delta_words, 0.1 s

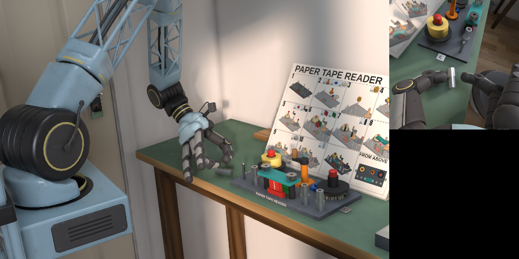R 26 584 1416, 54 69 -48, -58 -11 -81, 27, tips 0 -26 158, 30 125 157, 0 24 160, -30 124 157. Base. Camera 621, -3 32 95, 100 9 0

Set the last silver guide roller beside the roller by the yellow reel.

R down 14 tipaway 0t500500500i500500500m500500500r500500500 B500500500
